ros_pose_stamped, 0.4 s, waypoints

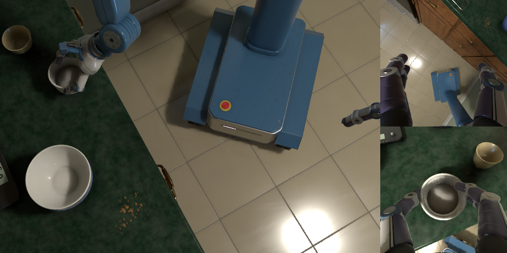R 505 -493 66, 27 -65 -71, -88 -46 9, 71, tips 0 -50 146, 12 27 145, -12 49 146. L 571 212 341, 34 -24 -91, -18 -97 19, 126, tips 0 75 145, 12 -74 147, -12 -74 147. Camera 850 -66 1068, -28 -8 -96, -27 96 0
right_pose: {position: {x: 0.5053, y: -0.4932, z: 0.0662}, orientation: {x: 0.798, y: -0.467, z: 0.302, w: 0.232}}
right_gripper: {position: 0.0706}
right_thumb: {thumb_x: 0.0000, thumb_y: -0.0497, thumb_z: 0.1457}
right_index: {index_x: 0.0115, index_y: 0.0274, index_z: 0.1454}
right_middle: {middle_x: -0.0115, middle_y: 0.0486, middle_z: 0.1464}
left_pose: {position: {x: 0.5706, y: 0.2116, z: 0.3408}, orientation: {x: 0.975, y: -0.070, z: 0.181, w: 0.109}}
left_gripper: {position: 0.1261}
left_thumb: {thumb_x: 0.0000, thumb_y: 0.0752, thumb_z: 0.1454}
left_index: {index_x: 0.0115, index_y: -0.0741, index_z: 0.1465}
left_middle: {middle_x: -0.0115, middle_y: -0.0741, middle_z: 0.1465}

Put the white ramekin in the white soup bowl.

right_pose: {position: {x: 0.6184, y: -0.4540, z: 0.1443}, orientation: {x: 0.848, y: -0.369, z: 0.327, w: 0.195}}
right_gripper: {position: 0.0557}
right_thumb: {thumb_x: 0.0000, thumb_y: -0.0339, thumb_z: 0.1451}
right_index: {index_x: 0.0115, index_y: 0.0271, index_z: 0.1453}
right_middle: {middle_x: -0.0115, middle_y: 0.0247, middle_z: 0.1444}
left_pose: {position: {x: 0.5700, y: 0.2121, z: 0.3410}, orientation: {x: 0.975, y: -0.070, z: 0.181, w: 0.109}}
